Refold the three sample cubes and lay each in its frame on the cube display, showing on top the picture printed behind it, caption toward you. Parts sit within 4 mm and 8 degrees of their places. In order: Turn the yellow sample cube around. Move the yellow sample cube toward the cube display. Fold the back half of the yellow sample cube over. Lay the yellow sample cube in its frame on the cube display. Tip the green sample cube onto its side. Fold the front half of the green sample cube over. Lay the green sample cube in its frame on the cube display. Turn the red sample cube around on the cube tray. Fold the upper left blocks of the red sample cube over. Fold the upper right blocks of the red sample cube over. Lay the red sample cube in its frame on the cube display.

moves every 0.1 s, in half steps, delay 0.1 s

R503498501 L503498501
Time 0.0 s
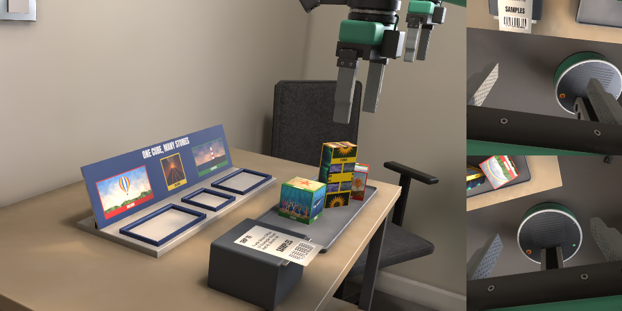C516 R611516542500600500554500584110e690474589 L548530425501600500555499584110e600493348

B501503501
B505511502
B510522504
B515533506
B519543507
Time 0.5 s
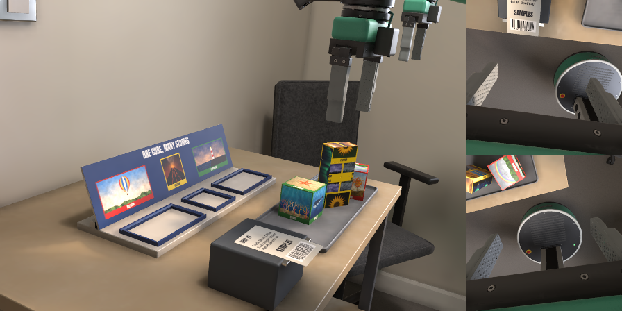C516 R605516538500600500554500584110e685474586 L543529420500600500554500584110e597492345

B522550508
B524555510
B525558511
R504498500 B525559511
B525557510
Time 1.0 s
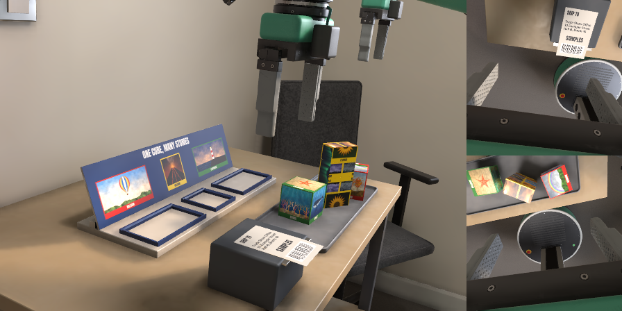C516 R575516515501600500551500586110e656474568 L517530395501600500551499586110e576493324

B523553509
B521548509
B518540507
B514531506
B508520504
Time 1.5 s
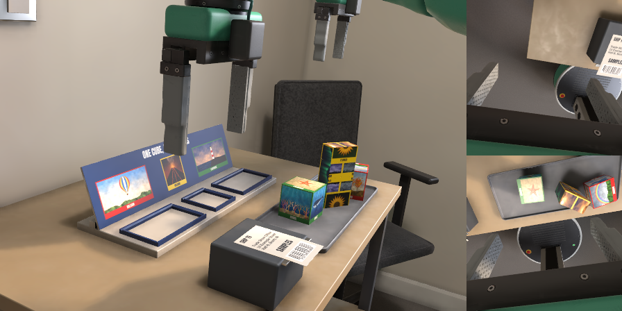C516 R549516494501600500548499588110e627474549 L495530373501600501549499587110e555492303

B504509502
hold
hold
hold
hold
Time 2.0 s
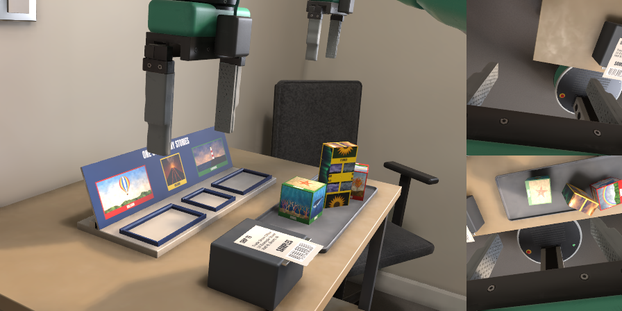C516 R546516492500600500547500588110e622474546 L494529371500600500548500588110e551492298

hold
hold
hold
R510506507500510500460
R516518510500524500460
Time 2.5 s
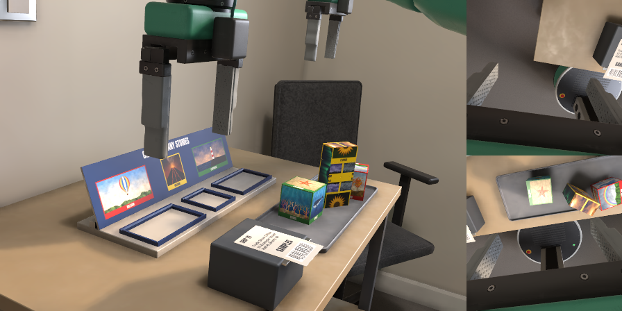C516 R546516492501600500548500588110e621474545 L493530370501600500548499588110e551493298

R528534518500546500460
R537548527500568500471
R541552532501584502500e542500529
R542552529501592502500e542496525 L503498501
R540550526498594501500e539498522
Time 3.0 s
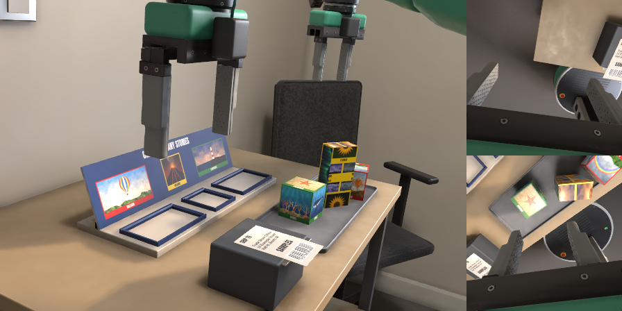C516 R554528498500600501588500547055e629475551 L493530370501600500548499588110e551493298

R539548526498594501500e536500521
R537548527500594500500e533500518
R537548527500594500500e532498516
R538550526500594500500e531500514
R538554526500594500500e531502514
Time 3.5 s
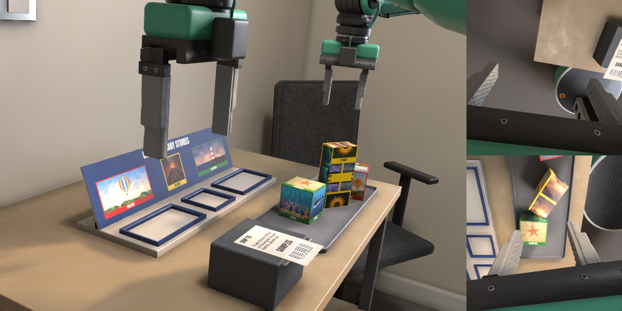C516 R564542505500600500592500460055e640474557 L493530370501600500548499588110e551493298

R537560527498588501500e526506514
R533560524498578501500
R525550517500554500500
R516534510500530500500
R509514505500514500500
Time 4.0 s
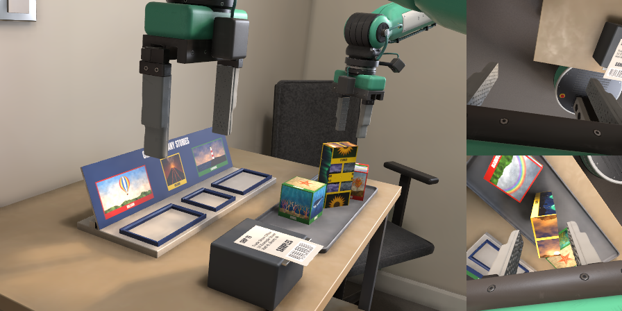C516 R571557511500600500547500412055e646476561 L493530370501600500548499588110e551493298

hold
hold
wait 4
R504498500
hold
hold
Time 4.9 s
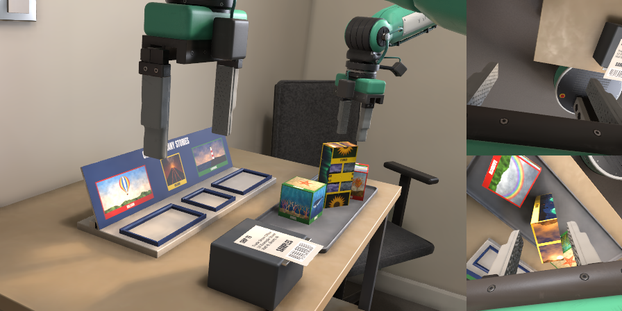C516 R572558511500600500544500410055e647476561 L493530370501600500548499588110e551493298

hold
R503508501500498500500
R502520499500496500500
R504534498
R504542498500498500500
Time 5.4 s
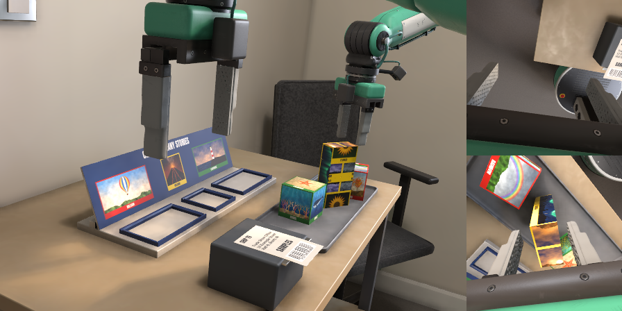C516 R572561511500600500545500411055e646477561 L493530370501600500548499588110e551493298

R503536501
R503524501e491506500
hold
hold
R503498501
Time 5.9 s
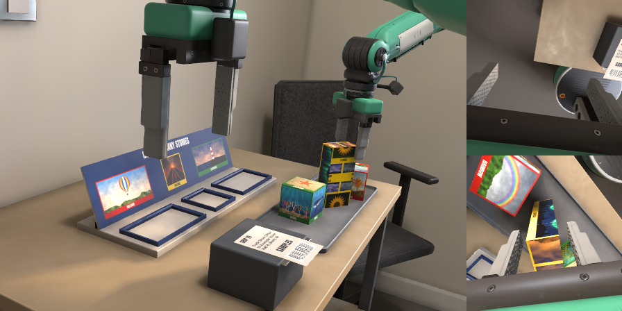C516 R572568511500600500546500411055e644480562 L493530370501600500548499588110e551493298

R503500501
hold
hold
R503498501501500502474
hold
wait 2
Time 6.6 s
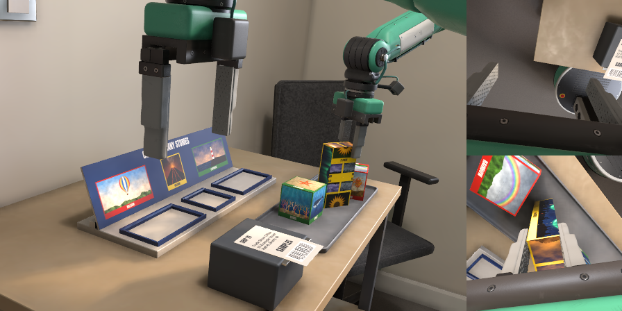C516 R572568511499600500546500411034e644480562 L493530370501600500548499588110e551493298

hold
R503500501500500500494
R504500500500506500500
R504500500500518500500
R506500499500534500500
R509500500500552500500
R509502500500566500500e498484492
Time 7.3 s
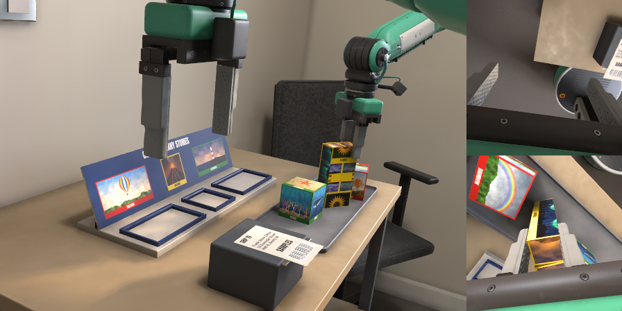C516 R573568511500600500533500406034e644480562 L493530370501600500548499588110e551493298

R506502499500572500500e499496498
R505502497500572500500e495512503
R505502496500570500500
R503500492500572500500
R499500489498572501500
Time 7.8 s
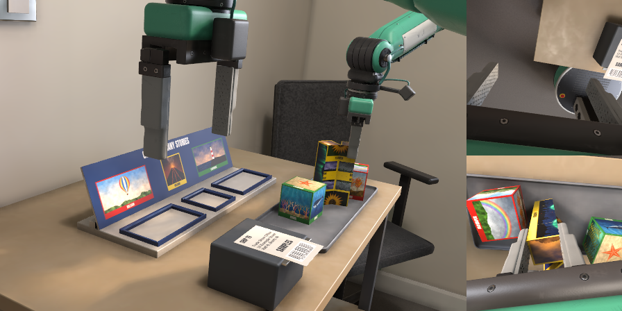C516 R574568510500600500469500405034e644478561 L493530370501600500548499588110e551493298

R498502486498570501500
R498502486500572500500e485502496
R497500484498572501500e482506495
R492500484498570501500
R493502485498560501500
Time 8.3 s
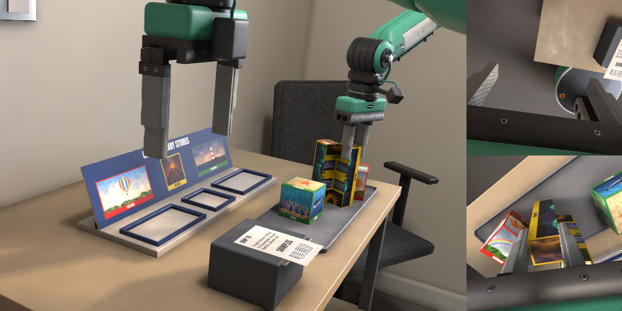C516 R573568506500600500416500445034e641476559 L493530370501600500548499588110e551493298

R495502489498544501500
R497500495498524501500
R501500497498510501500
hold
hold
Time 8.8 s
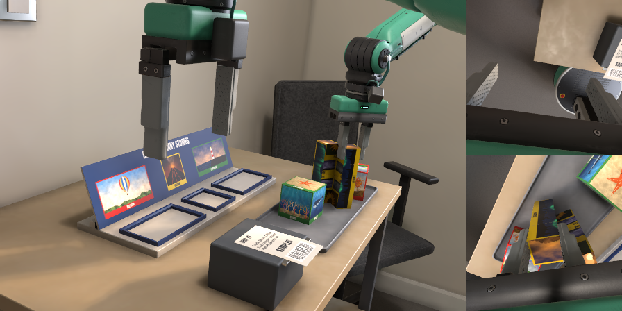C516 R571568504500600500402500478034e639474556 L493530370501600500548499588110e551493298

R499502498498508501500
R498502496498520501500
R495502494498536501500
R492502493498546501500
R492502493498540501500
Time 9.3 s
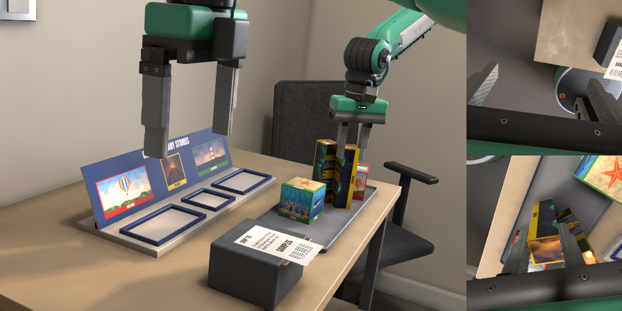C516 R571568503500600501400500493034e638473555 L493530370501600500548499588110e551493298

R496502495498528501500
R497502499498514501500
R500502500
hold
hold
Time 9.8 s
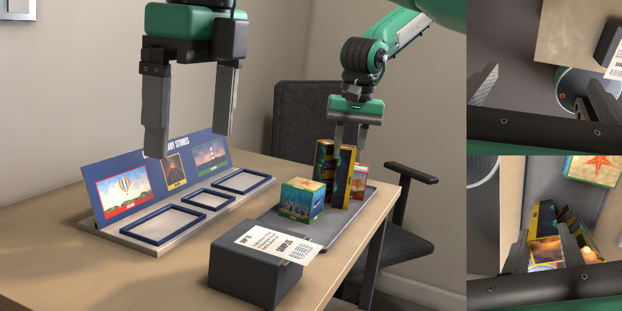C516 R569568502500600501401500516034e636472553 L493530370501600500548499588110e551493298

R501502502498498501510
R501502502498498501508e499498498
R503502501e498498496
hold
R502490499
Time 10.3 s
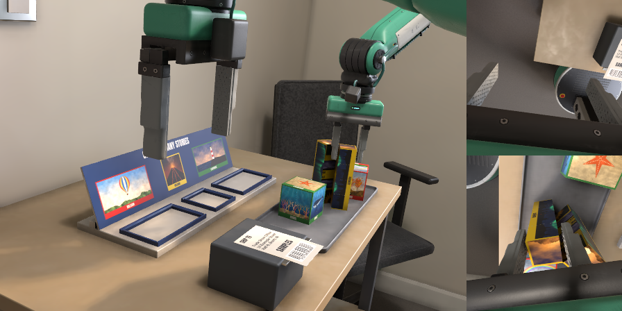C516 R569569502500600500401500516042e636471553 L493530370501600500548499588110e551493298

R503478501
R502464504501506502500
R499452507500518500500
R494454516500536500500
R488468527500556500500
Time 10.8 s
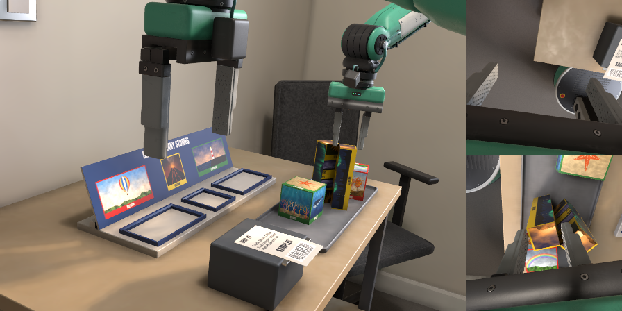C516 R568560503500600500403500525042e639468552 L493530370501600500548499588110e551493298

R487484530500558500500
R490494522500544500500
R495500513500526500500
hold
hold
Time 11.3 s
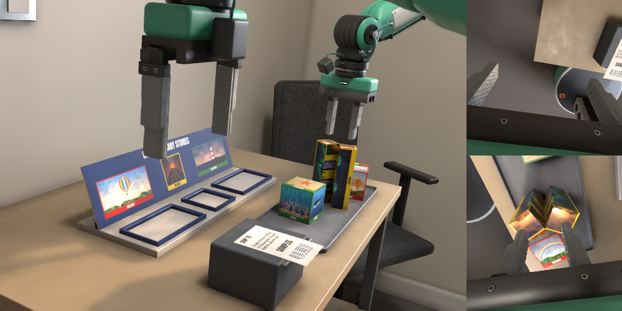C516 R565557509500600500420500560042e641465551 L493530370501600500548499588110e551493298

R503498501
hold
R503498501498500501540
R503498501498500501540
R503498501500500500540
R503500501500500500535
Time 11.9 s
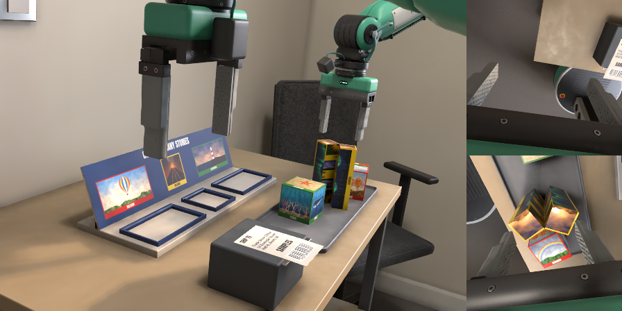C516 R565557509500600500420500560083e641465551 L493530370501600500548499588110e551493298

hold
hold
R503504501
R505514502
R505536502
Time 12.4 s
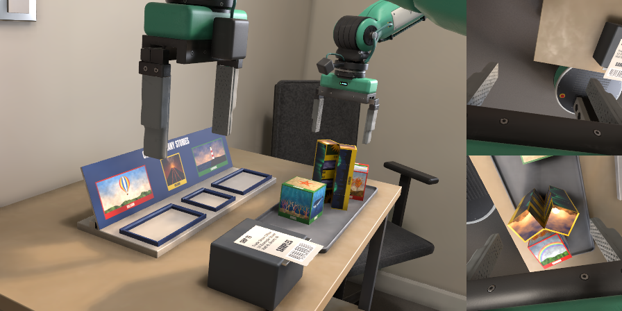C516 R565558509500600500420500560109e641465551 L493530370501600500548499588110e551493298

R503560503
R503576503
R503580501e462528498
R503566501
R503542501501500502500
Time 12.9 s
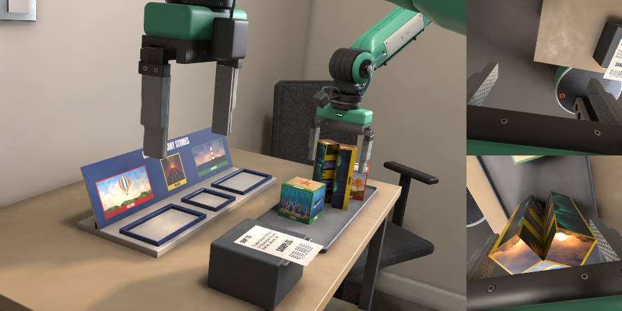C516 R566576509500600500420500560109e634471552 L493530370501600500548499588110e551493298

R504522500
hold
hold
hold
R502498499500500500460
R503498501500500500460
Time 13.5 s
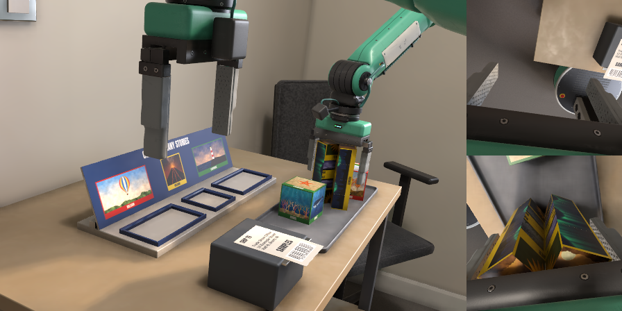C516 R566581509500600500420500560109e631473552 L493530370501600500548499588110e551493298

R503498501500500500461
hold
hold
hold
R500496504500496500494
R493488510500486500500
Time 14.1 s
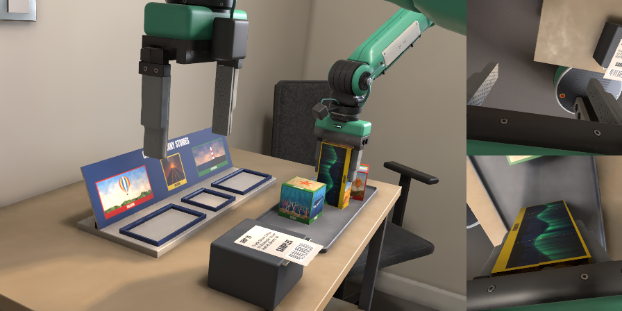C516 R566580509500600500420500560069e631473552 L493530370501600500548499588110e551493298

R485480520500470500500
R477474532500448500500e512540532
R470476540501432502500e517568547
R470482545501424502500e510564537
R471486542500420500500
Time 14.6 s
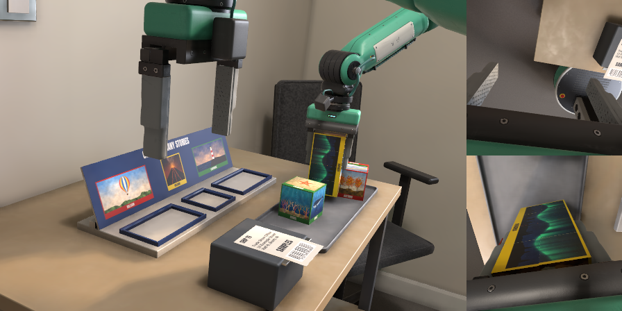C516 R560576515500600500404500527069e634481558 L493530370501600500548499588110e551493298

R473486537500420500500
R474488534501422502500
R475490536501422502500
R476492535501420502500
R476492535501420502500
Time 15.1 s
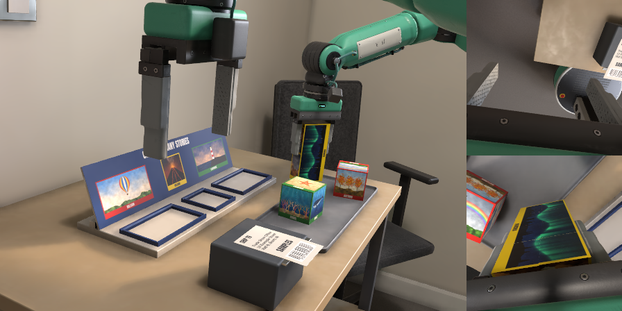C516 R552573526500600500411500454069e635490562 L493530370501600500548499588110e551493298

R476490533503420501500e488514499
R476490533502420499500e485512496
R476492533500420500500e486516498
R476494535501422502500
R476494533501420502500
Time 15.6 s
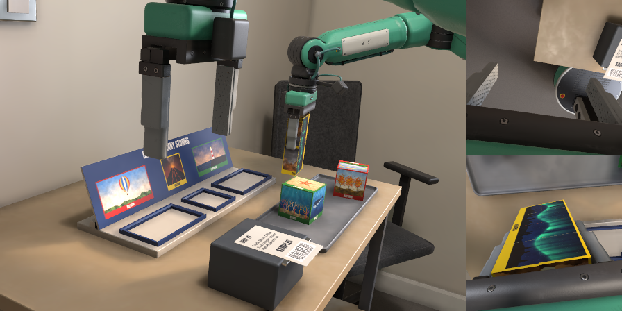C516 R545571535500600500468500405069e632495562 L493530370501600500548499588110e551493298

R474496534500420500500
R473498537500420500500
R473502537501420502500
R472506539501420502500e476520491
R473514541502422499500e473524488
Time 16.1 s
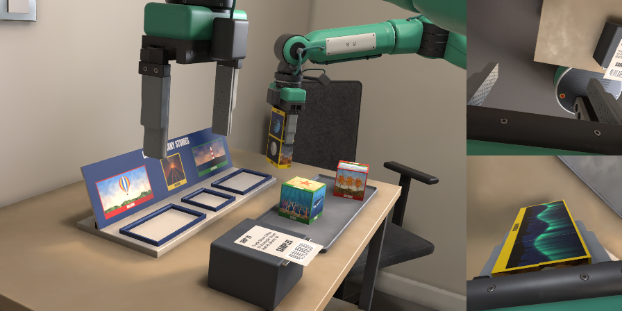C516 R537571545500600500541500409069e629500562 L493530370501600500548499588110e551493298

R473526537502428499500e470530487
R477540531501438502500e473534490
R484540523501458502500
R492530512501478502500
R500516504
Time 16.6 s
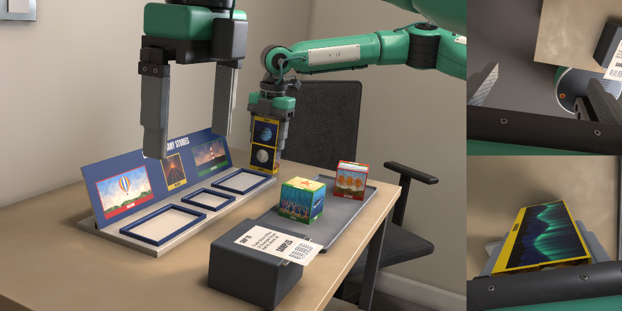C516 R530579554500600500586500448069e623508560 L493530370501600500548499588110e551493298

R503506503
R503500501500500500500
hold
hold
R503500501500500500519
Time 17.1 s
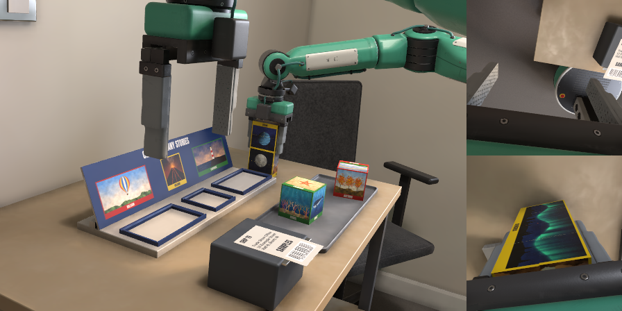C516 R529581554500600500587500451069e622509559 L493530370501600500548499588110e551493298

hold
hold
hold
R504496500504500498500
R503494501511500495500
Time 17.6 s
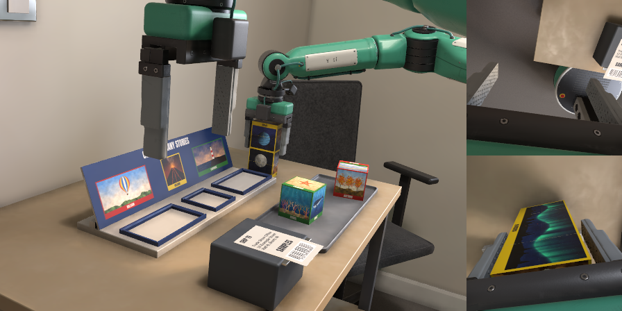C516 R529582554500600500587500451088e622509559 L493530370501600500548499588110e551493298

R502490499523500487500
R502484499536500481500
R502478499545500477500
R503478501546500475500
R503478503547500474500
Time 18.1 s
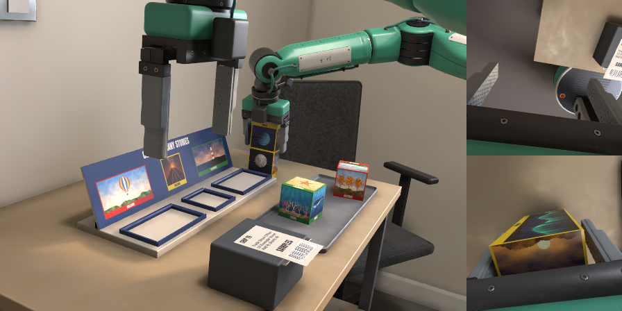C516 R530579555513596525587500451088e613504552 L493530370501600500548499588110e551493298

R503478503549500473500
R503478501547500474500
R503478501546500475500
R503482501541500479500
R503486501530500484500
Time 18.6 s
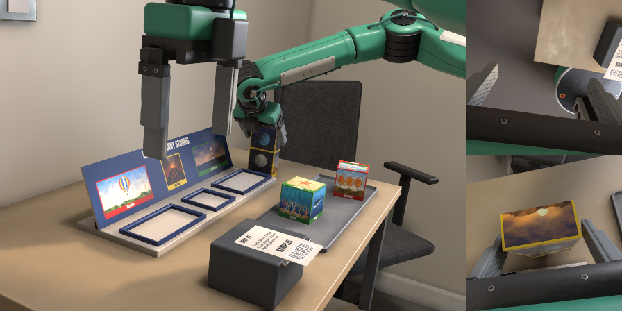C516 R530574555534570562587500451088e598502535 L493530370501600500548499588110e551493298

R504492500517500490500
hold
R503498501
hold
hold
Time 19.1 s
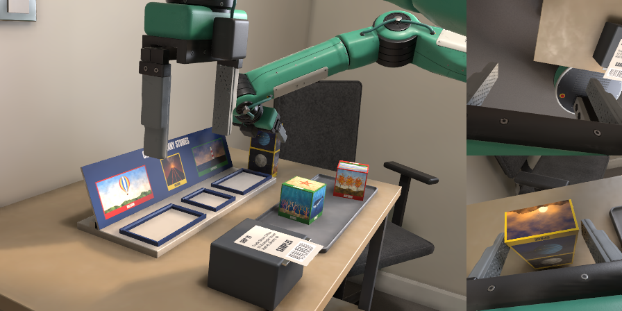C516 R530572555540557572587500451088e594504529 L493530370501600500548499588110e551493298

R503498501500500500477
hold
hold
hold
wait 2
R505498502492500506508
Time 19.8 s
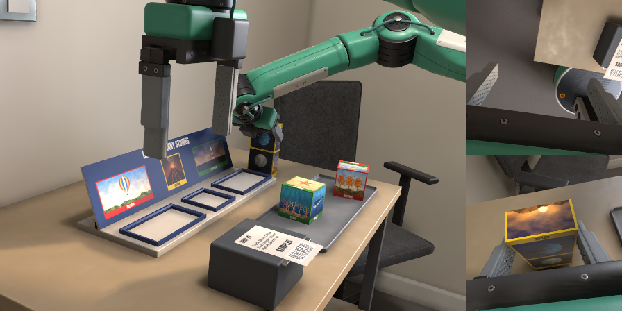C516 R530572555540557572587500452069e594504529 L493530370501600500548499588110e551493298

R507498506483500510500
R509498509470500516500
R510500513461500520500e544480552
R511500515456500525500
R510500513456500524500
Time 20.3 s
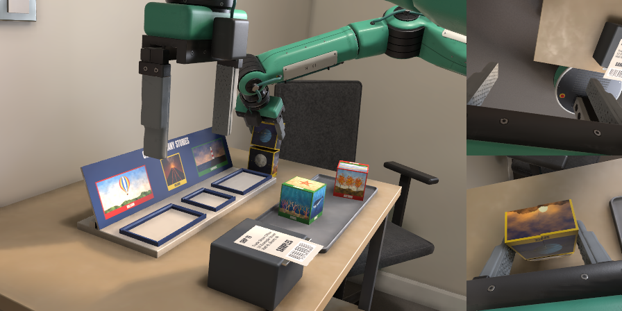C516 R531571557531578555588500452069e601499538 L493530370501600501548499588110e551492298

R510502513456500524500
R511504515456500524500
R511506515456500524500
R510508513454500525500
R510510513454500525500
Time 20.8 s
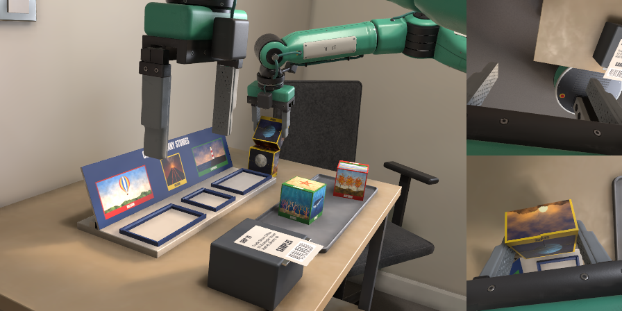C516 R533571560510598518588500452069e618500555 L493530370501600500548499588110e551492298

R510510513456500524500
R508512512456500524500
R507514510456500524500
R509514509456500524500
R509514509456500524500
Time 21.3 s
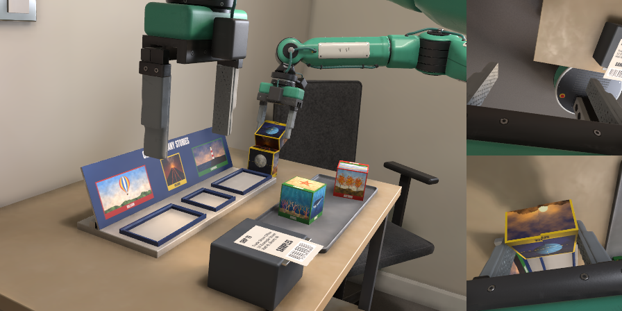C516 R534574563487596476588500452069e633511566 L493530370501600500548499588110e551493298

R506516508458500524500
R506516508458500524500
R505516506456500524500
R504516505456500524500
R505516502460500523500
